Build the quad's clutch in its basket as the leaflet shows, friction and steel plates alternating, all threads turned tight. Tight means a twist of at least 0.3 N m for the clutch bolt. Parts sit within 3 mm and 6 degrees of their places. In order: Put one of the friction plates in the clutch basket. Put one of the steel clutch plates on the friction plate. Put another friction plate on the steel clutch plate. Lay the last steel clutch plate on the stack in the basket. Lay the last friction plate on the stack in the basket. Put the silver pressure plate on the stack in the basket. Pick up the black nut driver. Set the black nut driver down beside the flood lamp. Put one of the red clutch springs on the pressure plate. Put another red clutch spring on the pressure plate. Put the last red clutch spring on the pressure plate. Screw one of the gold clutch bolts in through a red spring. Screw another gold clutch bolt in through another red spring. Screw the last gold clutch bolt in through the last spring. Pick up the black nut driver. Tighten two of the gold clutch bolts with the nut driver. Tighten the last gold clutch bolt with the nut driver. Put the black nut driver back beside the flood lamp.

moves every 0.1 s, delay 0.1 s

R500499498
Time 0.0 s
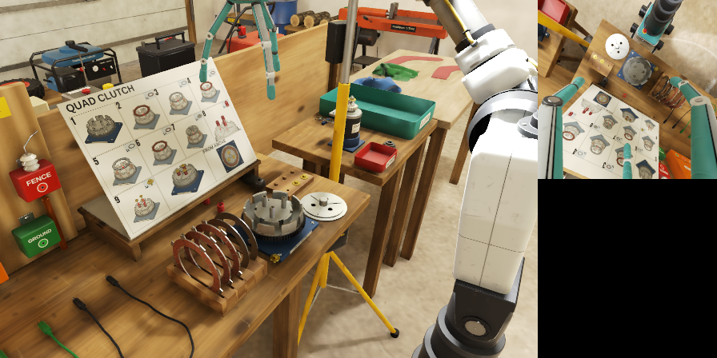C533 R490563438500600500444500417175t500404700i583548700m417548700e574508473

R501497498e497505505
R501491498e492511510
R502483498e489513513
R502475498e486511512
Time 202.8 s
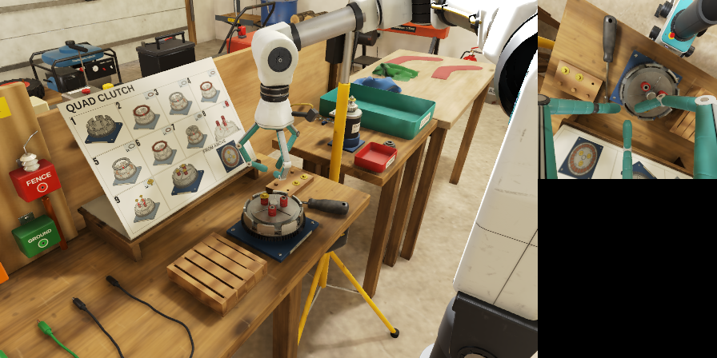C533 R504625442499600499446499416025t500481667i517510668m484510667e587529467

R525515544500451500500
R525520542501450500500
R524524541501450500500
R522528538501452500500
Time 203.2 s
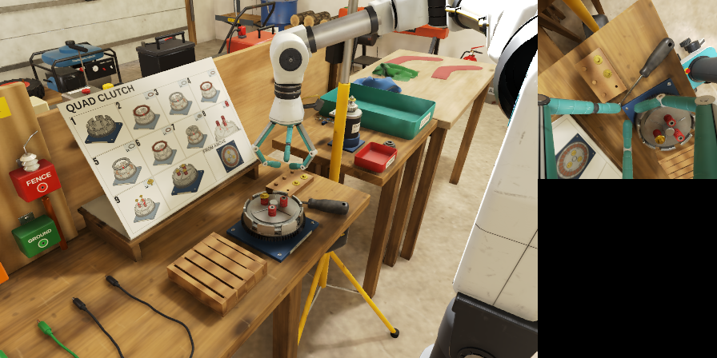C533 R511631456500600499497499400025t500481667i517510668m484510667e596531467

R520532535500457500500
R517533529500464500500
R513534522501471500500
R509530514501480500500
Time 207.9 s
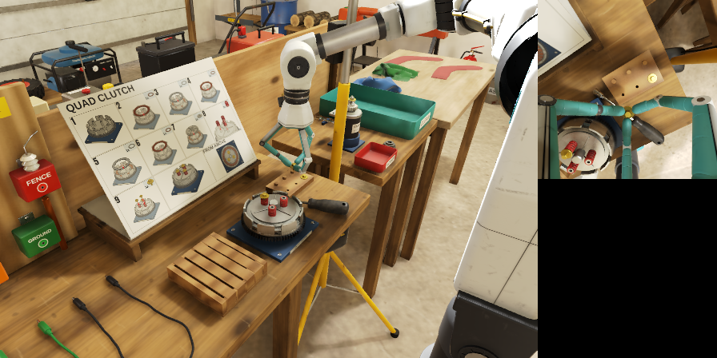C533 R515633459500600499600500504015t500488666i514507667m487506667e598531467

R493485474500437500500
R492485475500437500500
R492486475500437500500
R492488475500436500500e490495500
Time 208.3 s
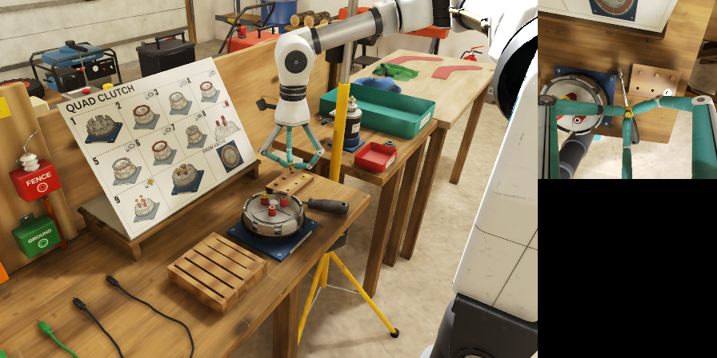C533 R513629452501600500574500567015t500488666i514507667m487507667e595530467

R492489474499436500500e490494500
R492490474500436500500
R492491473500437500500
R492492473500437500500
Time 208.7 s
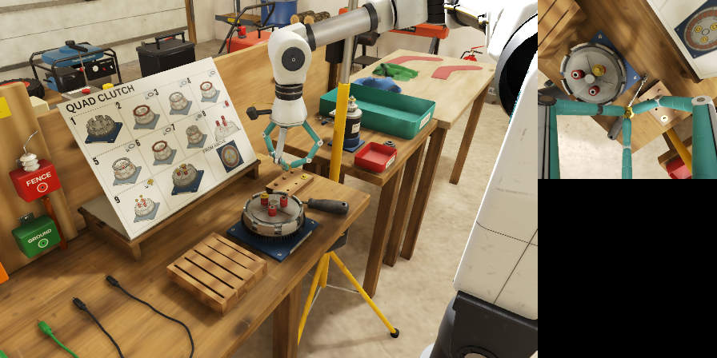C533 R510625444501600500514500599015t500488666i514507667m487507667e591528467

R492492472499437500500
R492493471499436500500
R491495470500437500500
R490497469500437500500
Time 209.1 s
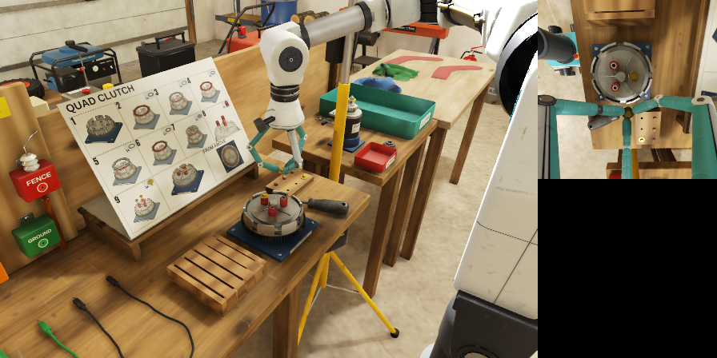C533 R507623436500600500448500585015t500488666i514507667m487507667e586528467

R490500467500437500500
R490503467500440500500
R490507468500444500500e477497497
R492511473500453500500e478498496
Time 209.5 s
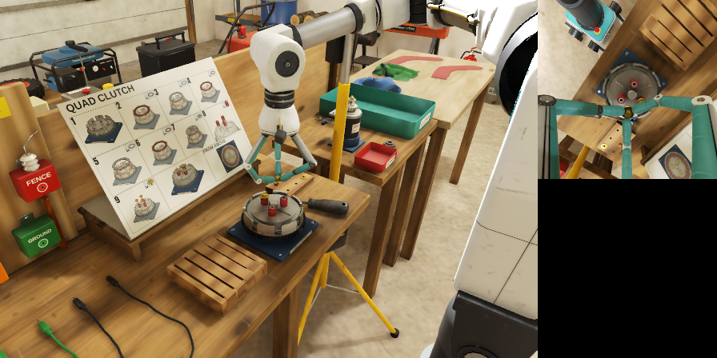C533 R505624427500600501409500541015t500488666i514507667m487507667e581529466

R493515479500461500500e483501497
R496518485499472500500e489505498
R498518490499482500500e494509499
R499513494500490500500
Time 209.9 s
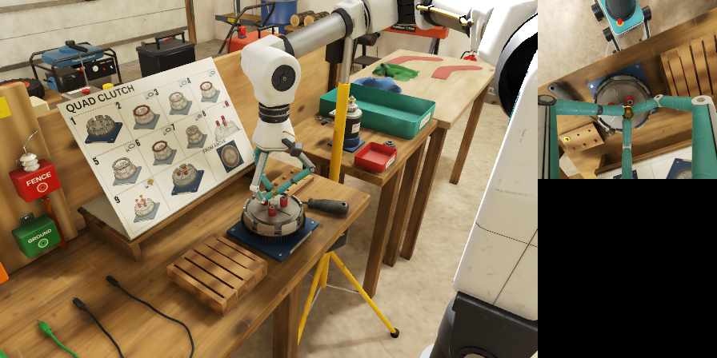C533 R502628420500600501400500495015t500488666i514507667m487507667e574529465

hold
hold
hold
hold
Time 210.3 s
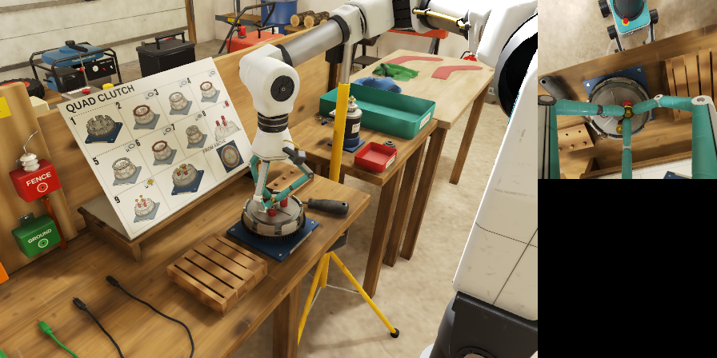C533 R502631419500600500401500486015t500488666i514507667m487507667e572530464

R501500499i490494495m510494495
R500501500
R500503500
R500504500
R501504499
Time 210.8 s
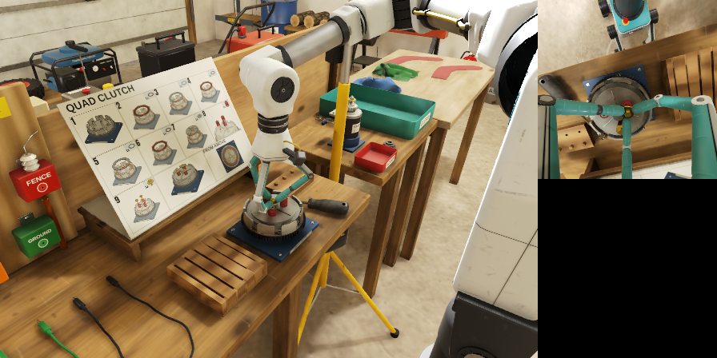C533 R502632419500600500401500487015t500488666i514507667m487506667e572530464

R501504499
R501503499
R500502499
hold
